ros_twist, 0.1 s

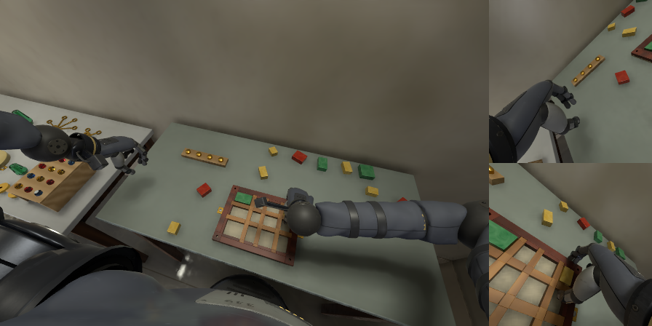R 411 -49 35, 1 1 -100, 100 -4 1, 69, tips 15 5 124, 23 89 126, 6 89 125, -10 41 65, -21 39 59. L 358 437 164, 0 0 -100, -99 17 0, 25, tips 15 -27 125, 24 -67 125, 6 -67 125, -10 -40 66, -21 -39 60. Base. Camera 121 21 633, 58 17 -80, 28 -96 0

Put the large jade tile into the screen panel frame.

right_twist: {linear: {x: 0.000, y: 0.000, z: 0.060}, angular: {x: 0.00, y: 0.00, z: 0.00}}
right_gripper: {position: 0.069}
right_thumb: {thumb_x: 0.000, thumb_y: 0.000, thumb_z: 0.000}
right_index: {index_x: 0.000, index_y: 0.000, index_z: 0.000}
right_middle: {middle_x: 0.000, middle_y: 0.000, middle_z: 0.000}
right_ring: {ring_x: 0.000, ring_y: -0.011, ring_z: 0.002}
right_little: {little_x: -0.002, little_y: -0.002, little_z: 0.015}
left_twist: {linear: {x: 0.000, y: 0.000, z: 0.000}, angular: {x: 0.00, y: 0.00, z: 0.00}}
left_gripper: {position: 0.025}
left_thumb: {thumb_x: 0.000, thumb_y: 0.000, thumb_z: 0.000}
left_index: {index_x: 0.000, index_y: 0.000, index_z: 0.000}
left_middle: {middle_x: 0.000, middle_y: 0.000, middle_z: 0.000}
left_ring: {ring_x: 0.000, ring_y: 0.000, ring_z: 0.000}
left_little: {little_x: 0.000, little_y: 0.000, little_z: 0.000}
cmd_vel: {linear: {x: 0.000, y: 0.000}, angular: {z: 0.00}}
